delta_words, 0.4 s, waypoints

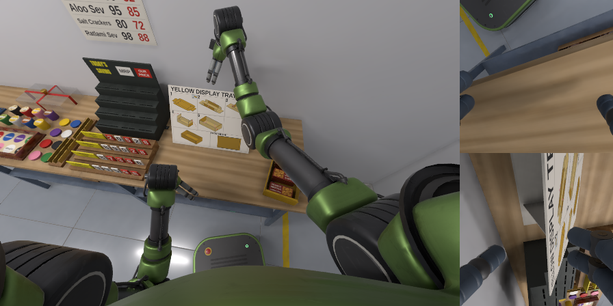R -71 446 670, -34 94 -4, -17 -10 -98, 55, tips 0 -37 145, 12 36 146, -12 35 147. L -193 679 249, 24 97 4, -77 16 62, 111, tips 0 64 146, 12 -64 147, -12 -64 147. Base. Camera 769, 0 85 53, 100 0 0

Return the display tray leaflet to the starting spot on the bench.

R left 12 down 29 near 12 tipaway 1 ccw 1 tipleft 1 open 1t500500500i500500500m500500500 L right 0 tipaway 0 close 1t500500500i500500501m500500500 B500500500
